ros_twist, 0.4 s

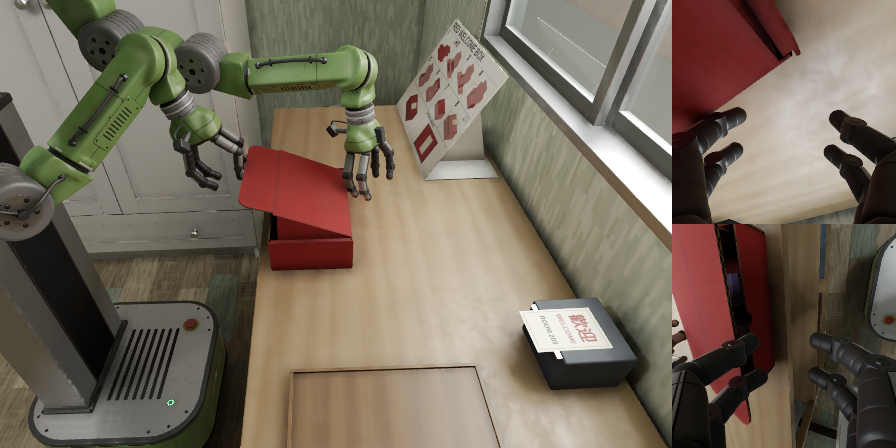R 371 19 138, 39 1 -92, -92 1 -39, 44, tips 19 -29 146, 18 31 146, -18 31 147, -18 -24 145. L 672 78 66, 18 -14 -97, 59 81 -1, 74, tips 18 48 147, 18 -42 147, -18 -48 146, -18 48 146. Base. Camera 563 -742 646, 3 76 -65, 100 -4 0

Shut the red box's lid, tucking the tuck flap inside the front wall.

right_twist: {linear: {x: -0.004, y: 0.002, z: -0.050}, angular: {x: 0.00, y: 0.10, z: -0.01}}
right_gripper: {position: 0.048}
right_thumb: {thumb_x: -0.003, thumb_y: -0.006, thumb_z: 0.003}
right_index: {index_x: 0.000, index_y: 0.000, index_z: 0.000}
right_middle: {middle_x: 0.000, middle_y: 0.000, middle_z: 0.000}
right_ring: {ring_x: 0.000, ring_y: -0.014, ring_z: 0.002}
left_twist: {linear: {x: 0.000, y: 0.000, z: 0.000}, angular: {x: 0.00, y: 0.00, z: 0.00}}
left_gripper: {position: 0.086}
left_thumb: {thumb_x: 0.000, thumb_y: 0.000, thumb_z: 0.000}
left_index: {index_x: 0.000, index_y: -0.010, index_z: -0.004}
left_middle: {middle_x: 0.000, middle_y: 0.000, middle_z: 0.000}
left_ring: {ring_x: 0.000, ring_y: 0.000, ring_z: 0.000}
cmd_vel: {linear: {x: 0.000, y: 0.000}, angular: {z: 0.000}}
